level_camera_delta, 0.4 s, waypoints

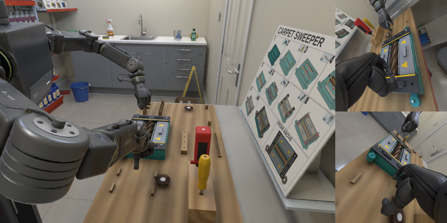R -88 482 589, 0 100 0, 16 0 99, 36, tips 12 6 94, 13 73 95, 5 37 62, -9 34 55, -18 33 50. L -120 442 920, 1 100 0, -42 0 91, 0, tips 14 -29 90, 16 -46 91, 5 -36 59, -8 -34 53, -18 -33 48. Base. Camera 548, 1 44 90, 100 -1 0

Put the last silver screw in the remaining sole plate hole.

R500501499501500500501t500500500i499500500m500500499l500500500 L473527510500500501500t500498499i500502499m500500501r500500501l500500500 B500500500
